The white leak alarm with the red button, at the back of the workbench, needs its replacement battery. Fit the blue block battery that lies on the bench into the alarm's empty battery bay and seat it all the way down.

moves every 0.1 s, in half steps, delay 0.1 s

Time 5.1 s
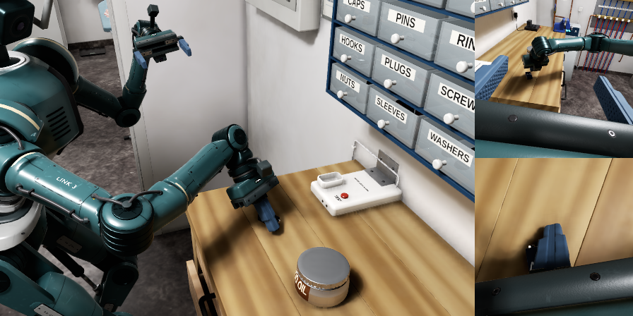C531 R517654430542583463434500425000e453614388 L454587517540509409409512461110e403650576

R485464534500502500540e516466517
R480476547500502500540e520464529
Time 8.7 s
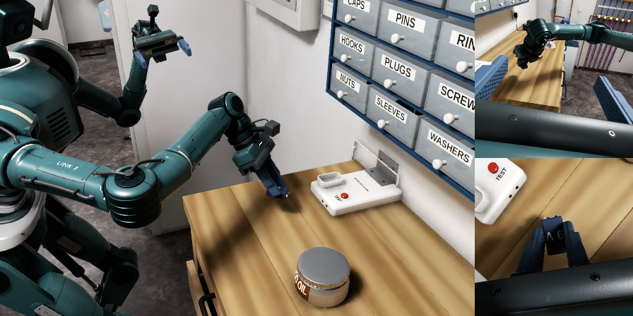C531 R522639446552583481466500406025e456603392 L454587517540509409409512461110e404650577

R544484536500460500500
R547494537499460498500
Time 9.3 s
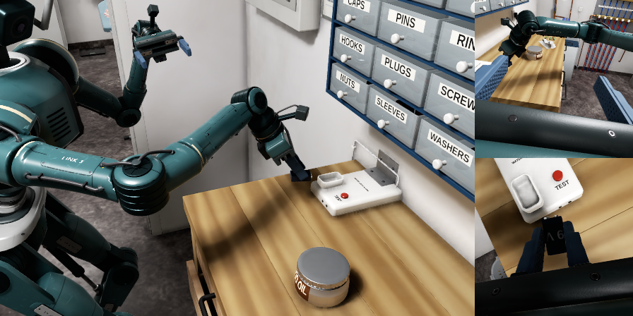C531 R537636458555583504508500400025e459601398 L454587517540509409409512461110e404650577

R545510532499464498500
R539510528499474498500
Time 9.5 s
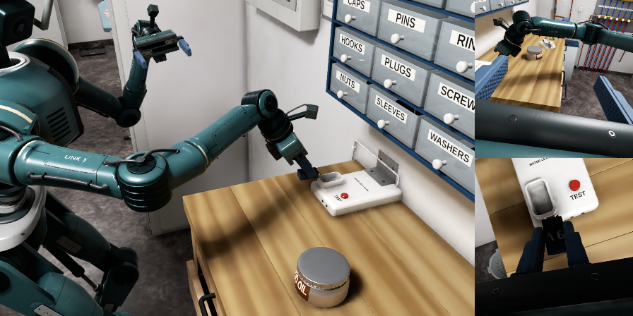C531 R542637461554583512522500402025e459602401 L454587517540509409409512461110e404650577

R532510520500484500500
R517506510
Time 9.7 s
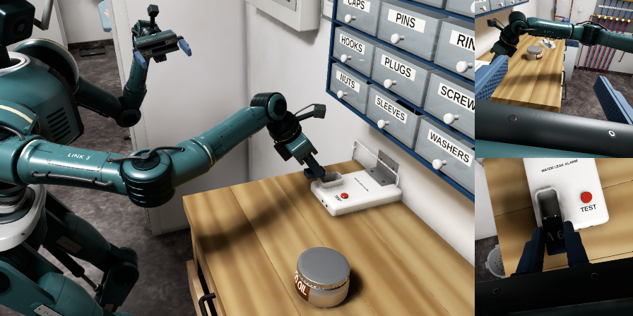C531 R546638464553583517530500405025e460602405 L454587517540509409409512461110e404650577

hold
hold
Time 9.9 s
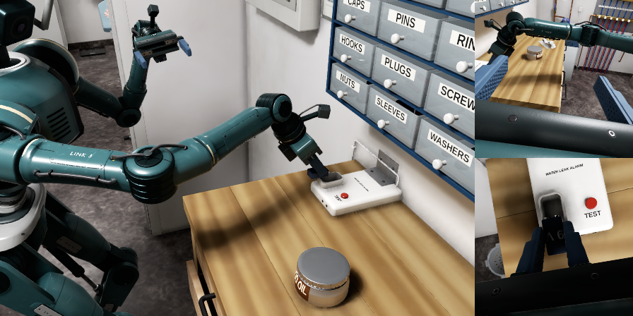C531 R547639465553583518532500405025e461602407 L454587517540509409409512461110e404650577

R512500502
R524502507
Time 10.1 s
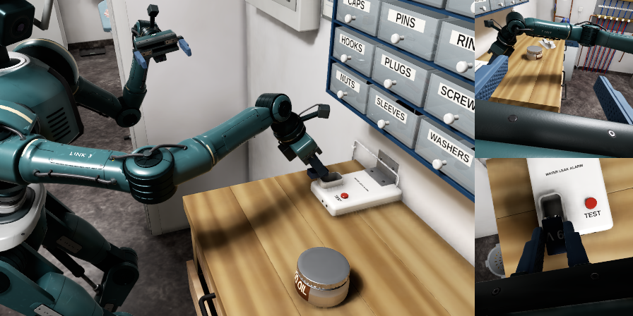C531 R547639465553583518531500405025e461602407 L454587517540509409409512461110e404650577

R535504512
R537506513
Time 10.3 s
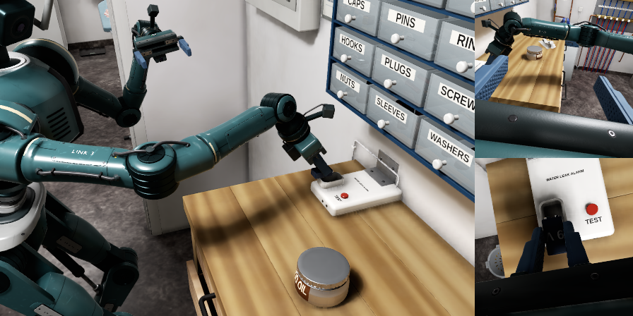C531 R550639466553583518532500405025e461602410 L454587517540509409409512461110e404650577

R530506510499500498500
R517508506
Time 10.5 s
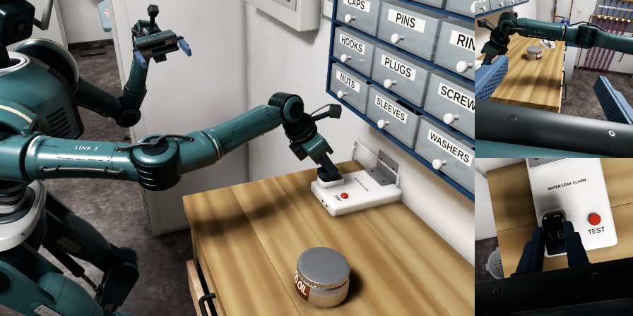C531 R554640468553583518531500405025e462602416 L454587517540509409409512461110e404650577

hold
hold
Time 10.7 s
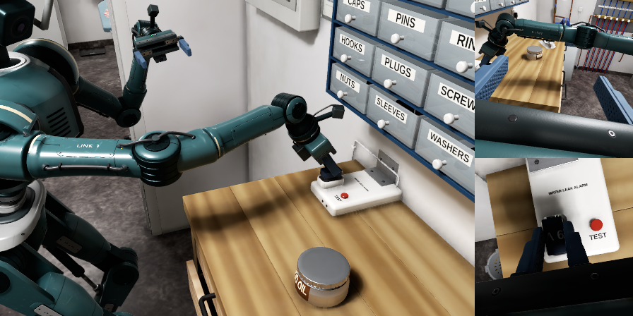C531 R556641468553583518532500405025e462602420 L454587517540509409409512461110e404650577

hold
R500504500
R502508499
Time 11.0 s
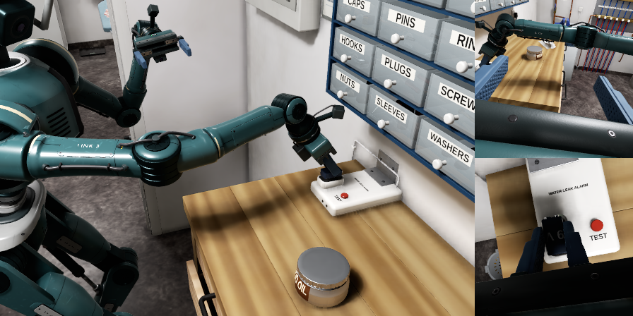C531 R556641468553583518532500405025e462602420 L454587517540509409409512461110e404650577

R502512499
R500512500
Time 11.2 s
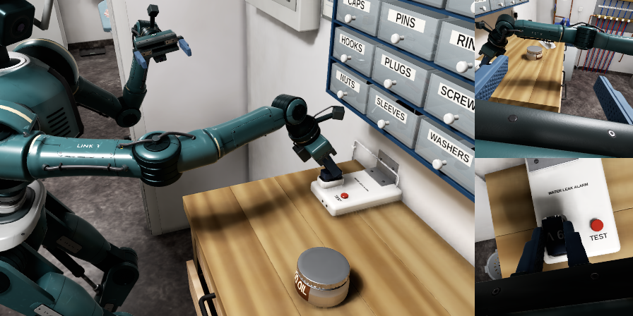C531 R556642468553583518531500405025e462602420 L454587517540509409409512461110e404650577

R498514501
R498520501
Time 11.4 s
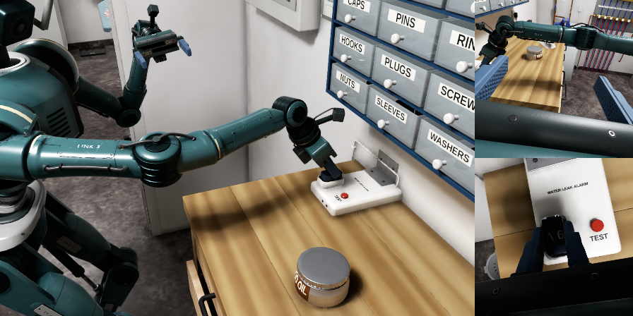C531 R556642468553583518531500405025e462602420 L454587517540509409409512461110e404650577

R500528500
R500534500
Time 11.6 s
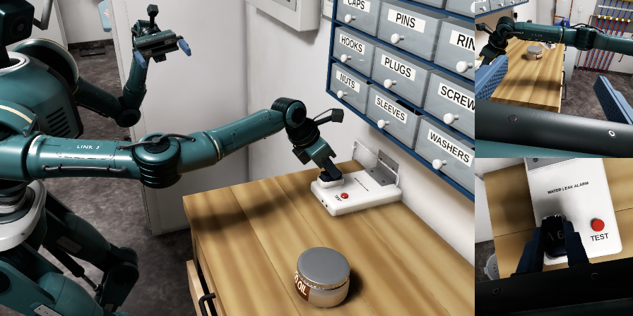C531 R556643468554582518531500405025e462603420 L454587517540509409409512461110e404650577

hold
hold
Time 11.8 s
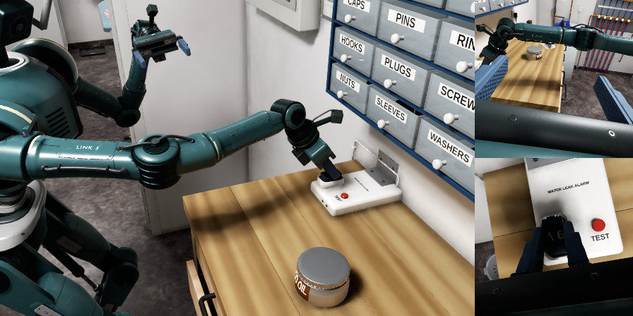C531 R556643468555582518531500405025e462603419 L453587517540509409409512461110e403650577

R500530500
hold
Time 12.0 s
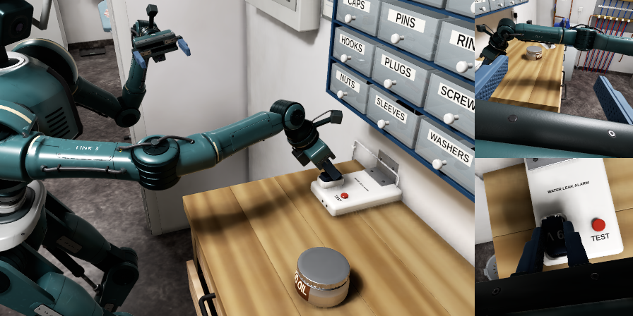C531 R556643468555582518531500405025e462604419 L453587517540509409409512461110e403650577

hold
R500534500
R500538500
R500540500
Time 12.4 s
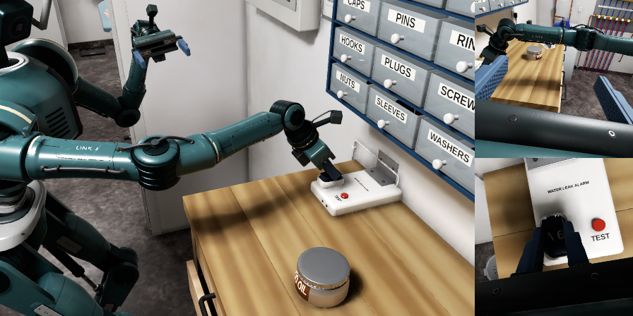C531 R556644468555581518531500405025e462604419 L453587517540509409409512461110e403650577

R500542500
R500544500
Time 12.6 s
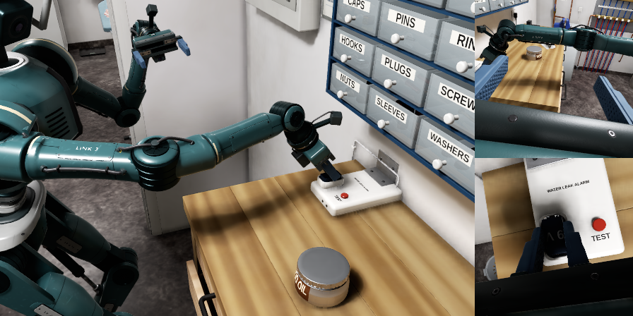C531 R556644468555581518531500405025e462604419 L453587517540509409409513461110e403650577

R500546500
R500548500
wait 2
